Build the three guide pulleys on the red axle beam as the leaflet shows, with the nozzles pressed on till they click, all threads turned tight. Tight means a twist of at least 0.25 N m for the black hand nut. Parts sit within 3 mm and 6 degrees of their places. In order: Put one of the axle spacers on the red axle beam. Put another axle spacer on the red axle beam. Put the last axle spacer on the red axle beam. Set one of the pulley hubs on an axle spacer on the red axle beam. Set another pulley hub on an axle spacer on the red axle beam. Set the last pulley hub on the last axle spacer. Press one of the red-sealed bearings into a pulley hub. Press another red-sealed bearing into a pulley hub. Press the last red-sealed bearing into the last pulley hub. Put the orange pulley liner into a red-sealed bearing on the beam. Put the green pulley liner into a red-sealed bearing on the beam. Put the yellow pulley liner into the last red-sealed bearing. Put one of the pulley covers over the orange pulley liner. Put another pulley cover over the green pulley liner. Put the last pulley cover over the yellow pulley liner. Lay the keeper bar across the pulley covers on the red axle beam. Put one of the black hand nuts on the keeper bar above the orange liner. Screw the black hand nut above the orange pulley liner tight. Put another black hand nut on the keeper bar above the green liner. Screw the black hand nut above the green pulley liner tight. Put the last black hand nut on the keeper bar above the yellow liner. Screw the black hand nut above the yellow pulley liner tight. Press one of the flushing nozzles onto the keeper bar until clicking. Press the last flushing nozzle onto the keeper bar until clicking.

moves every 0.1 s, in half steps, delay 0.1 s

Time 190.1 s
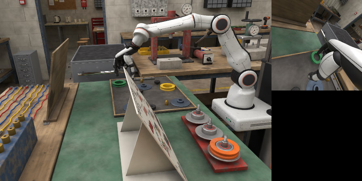C523 R476601566501600499420502560068t521506677i521627678m509562606r486557594l470555584e608528550

R464514552501506504500
R472516540501506504500
R482518528501504502500
R489516518
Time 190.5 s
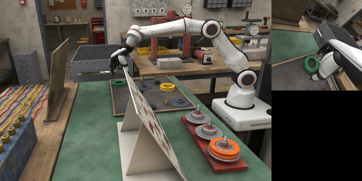C523 R468604579501600499424501564068t521506677i521627678m509562606r486557594l470555584e600534554

R495514511
R498510506501502502500
R500508500
hold
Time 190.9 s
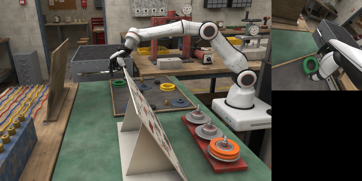C523 R466608582500600499424500565068t521506677i521627678m509562606r486557594l470555584e598536555

hold
R502498501
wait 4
R502498499
hold
R502498499
hold
hold
R507514498
